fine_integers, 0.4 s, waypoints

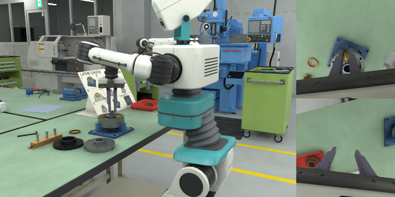R 424 -260 979, 0 0 -100, 35 94 0, 64. L 454 -3 901, -1 0 -100, -86 -51 0, 17. Base. Camera -457 1191 1256, 49 -85 -20, -86 -50 0
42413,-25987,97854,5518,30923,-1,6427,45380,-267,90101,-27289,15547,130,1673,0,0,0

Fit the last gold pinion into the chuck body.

42467,-25973,97841,5376,30920,32,6427,45337,-226,89554,-27286,15541,139,3173,15,-2,-7
